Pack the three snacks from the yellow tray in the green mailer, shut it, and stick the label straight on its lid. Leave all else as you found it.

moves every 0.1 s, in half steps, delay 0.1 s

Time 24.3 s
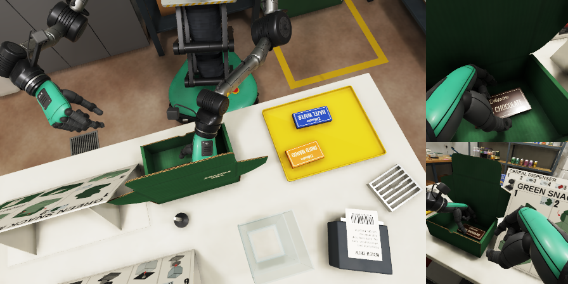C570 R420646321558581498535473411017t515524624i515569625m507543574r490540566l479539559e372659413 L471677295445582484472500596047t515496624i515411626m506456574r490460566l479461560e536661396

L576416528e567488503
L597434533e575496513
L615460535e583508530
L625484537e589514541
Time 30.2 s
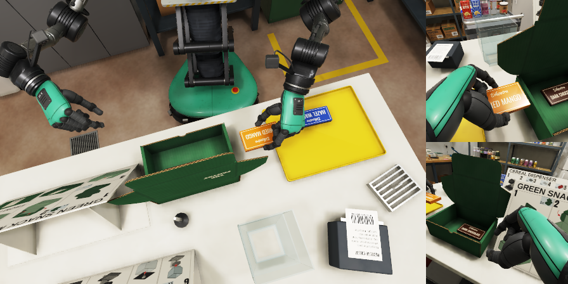C570 R420646321558582498535473411017t515524624i515569625m507543574r490540566l479539559e372659413 L524660313445582484472500596033t515486624i515421625m506455563r490457556l478458551e572663413

hold
hold
L479500493
L456500488
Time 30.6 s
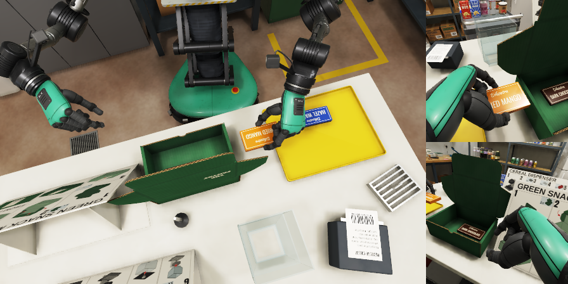C570 R420646321558582498535473411017t515524624i515569625m507543574r490540566l479539559e372659413 L523660312444582485473500596033t515486624i515421625m506455563r490457556l478458551e571663412

L423500478
L400500471
L387500466500498500500
L386500468e431484453
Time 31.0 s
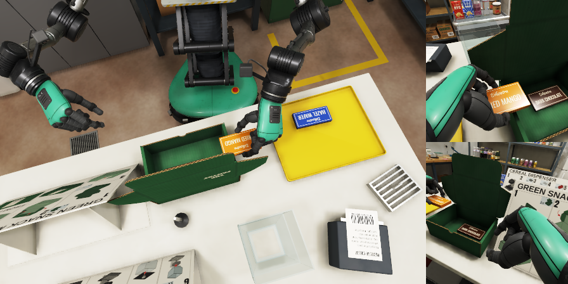C570 R420646321558582498535473411017t515524624i515569625m507543574r490540566l479539559e372659413 L504661306444582485473499596033t515486624i515421625m506455563r490457556l478458551e559662404

L388502468
L394508469
L404524470
L418540473499498498500
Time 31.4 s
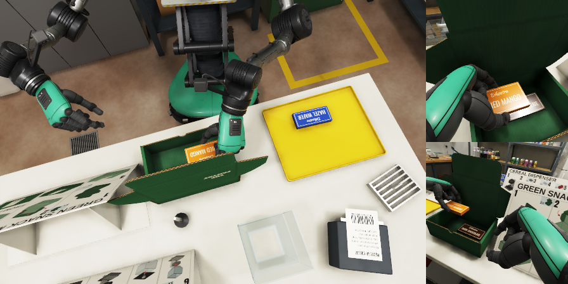C570 R420646321558582498535473411017t515524624i515569625m507543574r490540566l479539559e372659413 L481664299444582485473499596033t515486624i515421625m506455563r490457556l478458551e545659397

L434556476
L449564480
L464564486
L476558490
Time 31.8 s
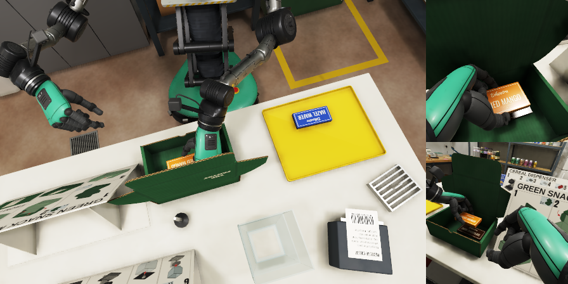C570 R420646321558582498535473411017t515524624i515569625m507543574r490540566l479539559e372659413 L471675295445582485472500596033t515486624i515421625m506455563r490457556l478458551e535660396

L489550495
L497540497
L500528498
L500520500t500489499i501511499
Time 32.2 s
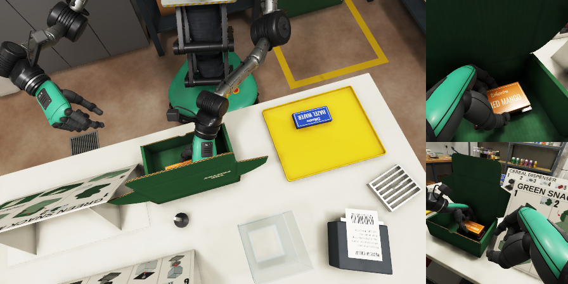C570 R420646321558582498535473411017t515524624i515569625m507543574r490540566l479539559e372659413 L470684294445582484472500596033t515486624i515421625m506455563r490457556l478458551e533663397

Lt500496500i500504500
Lt500501500i500499500
Lt500501500i500499500
Lt500502500i500498500
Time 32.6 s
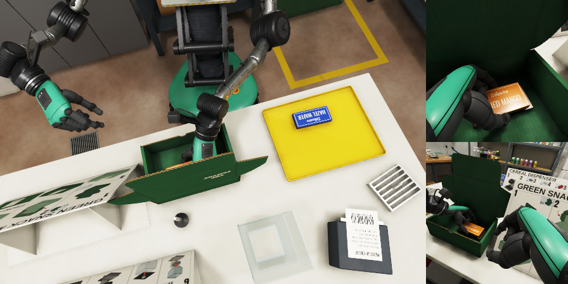C570 R420646321558582498535473411017t515524624i515569625m507543574r490540566l479539559e372659413 L470685294445582484472500596036t515488624i515419625m506455563r490457556l478458551e533663397

Lt500502500i500498500
Lt500505500i500495500m500500502r500501501l500501501
Lt500506500i500494500m500501506r500501502
Lr500502506l501502505
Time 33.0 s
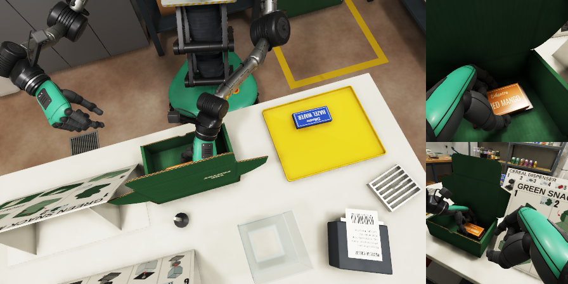C570 R420646321558582498535473411017t515524624i515569625m507543574r490540566l479539559e372659413 L470685294445582484472500596043t515492624i515414626m506456565r490458557l478459551e533663397

Lm500500506r500501504l501501504
Lm500500506r500501506l501501506
Lr500501505
Lr500502503l500501504
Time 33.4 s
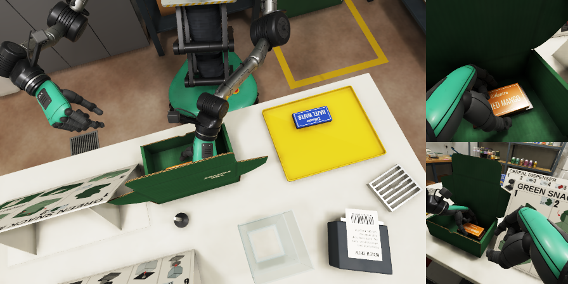C570 R420646321558582498535473411017t515524624i515569625m507543574r490540566l479539559e372659413 L470685294445582484472500596046t515495624i515412625m506456573r490459564l479461558e533663397

Lm500500501r500500502l500500502
Lr500500501
L500498500
L500492502
L501480502500502500500
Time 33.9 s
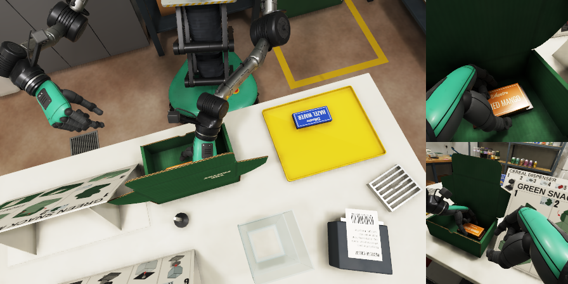C570 R420646321558582498535473411017t515524624i515569625m507543574r490540566l479539559e372659413 L470685294445582484472500596046t515495624i515412625m506456574r490460566l478461560e533663397

L505454505e514486493
L514428509e521480490
L537412517e536482494
L562412525e553486502
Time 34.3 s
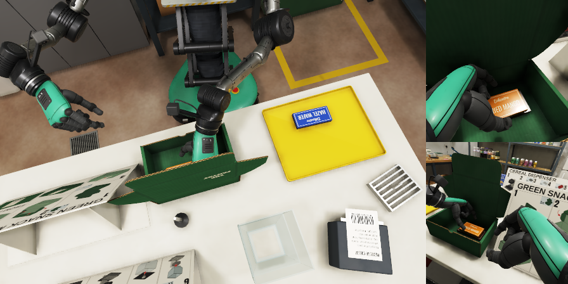C570 R420646321558581498535473411017t515524624i515569625m507543574r490540566l479539559e372659413 L473672296445582484473500596046t515495624i515412625m506456574r490460566l478461560e537660396

L589428531
L607448535
L621476536
L627492536501500502500
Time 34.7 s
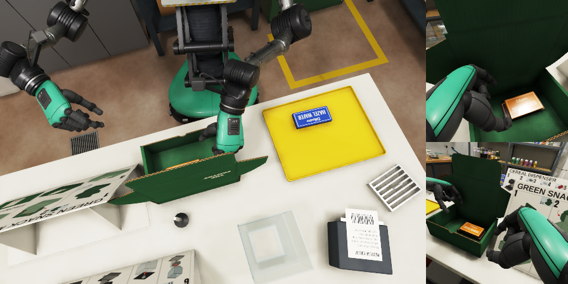C570 R420646321558581498535473411017t515524624i515569625m507543574r490540566l479539559e372659413 L493661303445582484472501596046t515495624i515412625m506456574r490460566l478461560e552661400

L630502534
L629502536e586506555
L628506542500502500500
L627508548
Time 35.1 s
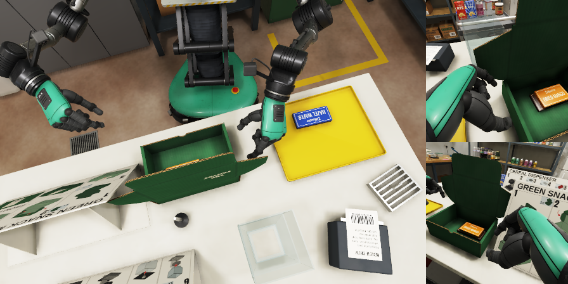C570 R420646321558581498535473411017t515524624i515569625m507543574r490540566l479539559e372659413 L519661311444582484472501596046t515495624i515412625m506456574r490460566l478461560e570663411

L623512553502504500500
L620514558i500499500
L619520564502504500500
L616522568500504500500t500501500
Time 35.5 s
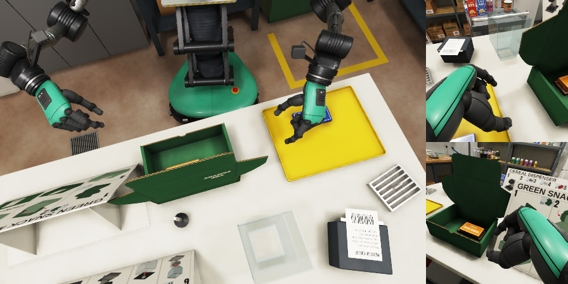C570 R420646321558581498535473411017t515524624i515569625m507543574r490540566l479539559e372659413 L543664323444582485474500597046t515495624i515411626m506456574r490460566l478461560e584663427

L615522570500506500500
L610526566
L584544552502504500500
L555564535
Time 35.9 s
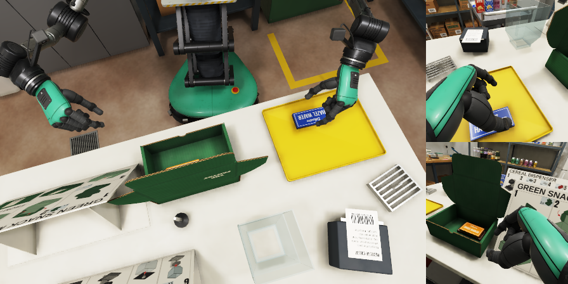C570 R420646322558581498535472411017t515524624i515569625m507543574r490540566l479539559e372659413 L565671336444582487478500598047t515496624i515411625m506456574r490460566l478461560e593661445

L527564516
L509550506
L502526500
hold
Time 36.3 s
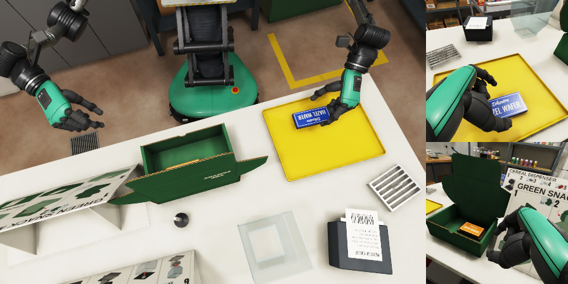C570 R420646321558582498535473411017t515524624i515569625m507543574r490540566l479539559e372659413 L567680338444582487478500598047t515496624i515411625m506456574r490460566l478461560e592664450

L500500500
hold
L500502500
L500508500
L500518502
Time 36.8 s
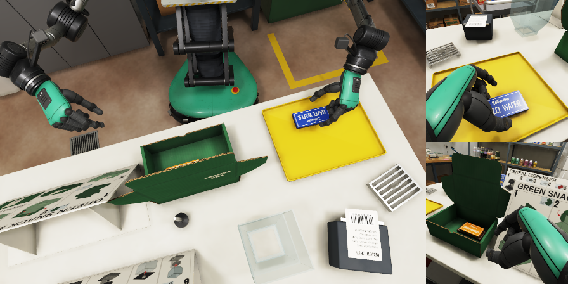C570 R420646321558582498535473411017t515524624i515569625m507543574r490540566l479539559e372659413 L567680338444582487478500598047t515496624i515411625m506456574r490460566l478461560e592664450

L498528501
L498536501
L500534502
L500526502
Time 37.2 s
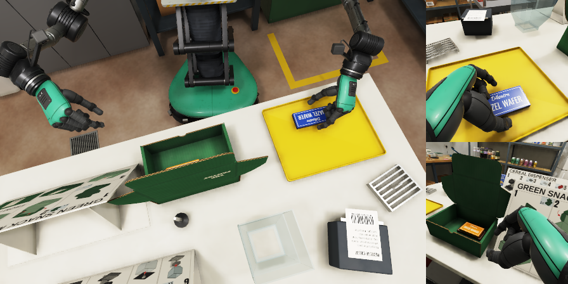C570 R420646321558582498535473411017t515524624i515569625m507543574r490540566l479539559e372659413 L567687338444582487478500598047t515496624i515411625m506456574r490460566l478461560e590666451

hold
hold
L500500500
Lt500495500i500505500
L500498500t500489500i500510500
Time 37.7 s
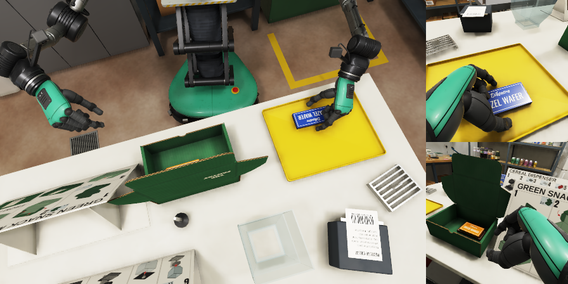C570 R420646321558582498535473411017t515524624i515569625m507543574r490540566l479539559e372659413 L567689338444582487478500598046t515495624i515412626m506456574r490460566l478461560e590667451

Lt500489500i500511500
L500498500t500489500i500511500
Lt500499500i500503500
Lt500494499i501507499m500500498r500500498l500500498
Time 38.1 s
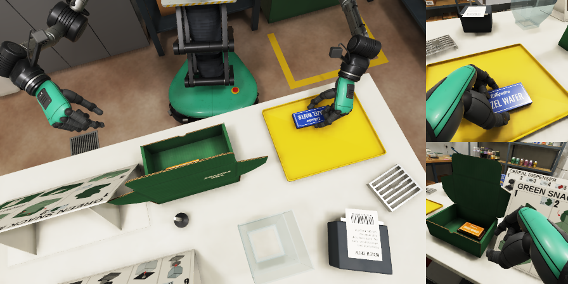C570 R420646321558582498535473411017t515524624i515569625m507543574r490540566l479539559e372659413 L567688338444582487478500598031t515485625i515423626m506456574r490460566l478461560e590667451

Lt501489498i502512498m500500497r500500497l501500497
Lt501486498i502513498m500500497r500500497
Lt501485498i501515498m500500497r500500497l501499497
Lt501485498m500500497r500500497
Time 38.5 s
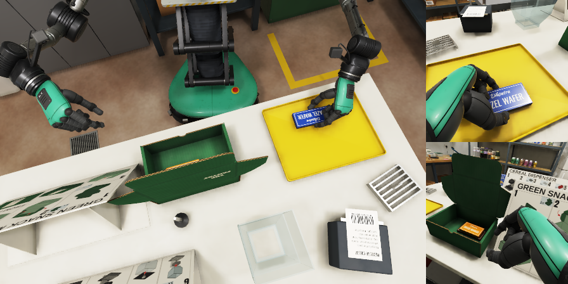C570 R420646321558582498535473411017t515524624i515569625m507543574r490540566l479539559e372659413 L567688338444582487478500598029t515484624i515424625m506456571r490460562l479460556e590667451

Lm500500497r500500497l500500498
Lm500500497r500500497l500500498
hold
L500494500m500500497r500499497l500499498
L500482500
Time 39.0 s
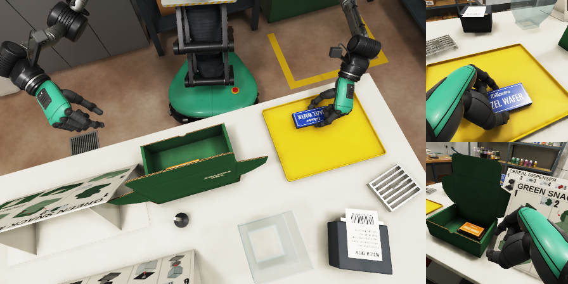C570 R420646321558582498535473411017t515524624i515569625m507543574r490540566l479539559e372659413 L567688338444582487478500598029t515484624i515424626m506456567r490460559l479460554e590667451

L498464500m500500497l500499498
L497444497
L478432487m500499498r499499499
L451430470
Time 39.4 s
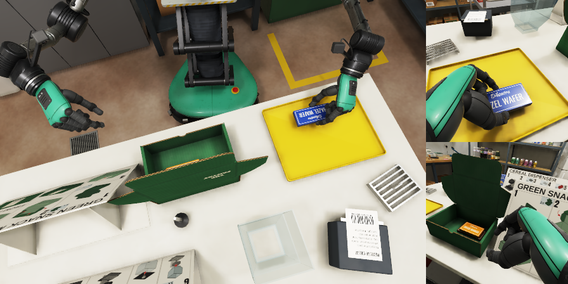C570 R420646321558582498535473411017t515524624i515569625m507543574r490540566l479539559e372659413 L566680337444582487478500598029t515484624i514424626m506456563r490459557l478459551e592664448

L426434456
L413436449r500498499
L406444445
L402452445498498500500
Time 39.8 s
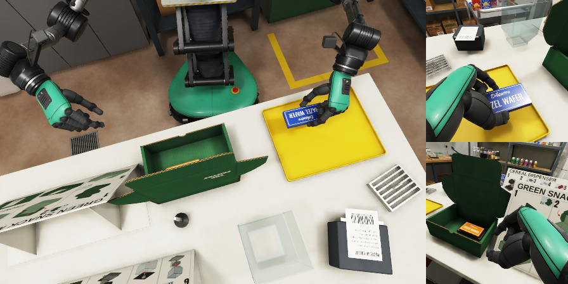C570 R420646321558582498535473411017t515524624i515569625m507543574r490540566l479539559e372659413 L549666327444582488478499598029t515484624i514424626m506455562r490457556l478459551e588662433

L400464442498494500500
L399478442500492500500
L409488450500492500500
L431492461
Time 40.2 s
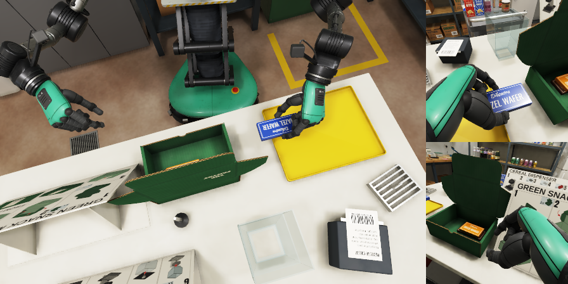C570 R420646321558582498535473411017t515524624i515569625m507543574r490540566l479539559e372659413 L529661315444582485474499596029t515484624i514424626m506455562r490457556l478459551e576662417

L458496478498496500500
L481498492
hold
hold
